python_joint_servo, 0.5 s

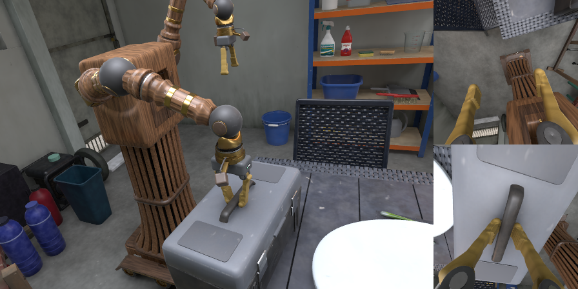R joints 114 32 26 53 140 66 -83, 592 -428 199, 1 -1 -100, -99 15 -1, 21. L joints 160 5 32 102 -17 -63 37, 407 92 393, 0 0 -100, 0 -100 0, 100. Torso joints 371. Camera 818 -948 658, -39 79 -47, 92 38 -13
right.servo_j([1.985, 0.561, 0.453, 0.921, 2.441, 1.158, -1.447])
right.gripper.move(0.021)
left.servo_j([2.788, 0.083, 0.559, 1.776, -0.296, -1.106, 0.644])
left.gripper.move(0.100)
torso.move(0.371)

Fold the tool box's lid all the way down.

right.servo_j([1.951, 0.561, 0.465, 0.896, 2.446, 1.161, -1.456])
right.gripper.move(0.000)
left.servo_j([2.784, 0.080, 0.559, 1.770, -0.295, -1.111, 0.643])
